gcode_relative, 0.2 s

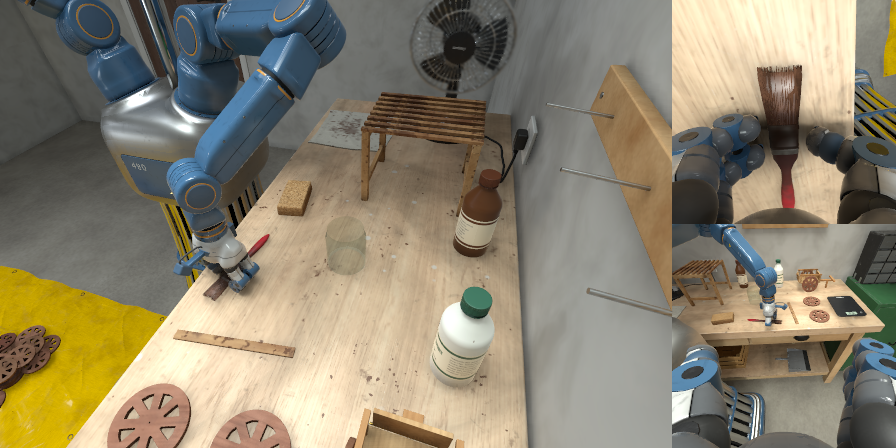R 440 -110 332, 5 93 -37, 100 -8 -6, 115, tips 0 -72 116, 15 70 117, -15 70 117. L 393 344 15, 0 0 -100, -18 -98 0, 36, tips 0 30 108, 15 -28 109, -15 -28 109. Camera 749 719 559, -69 -26 -68, -32 95 -4

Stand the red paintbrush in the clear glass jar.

T2 G91 G1 X-0.5 Y0.2 Z-1.5 A0.0 B0.0 C0.0 S35.8
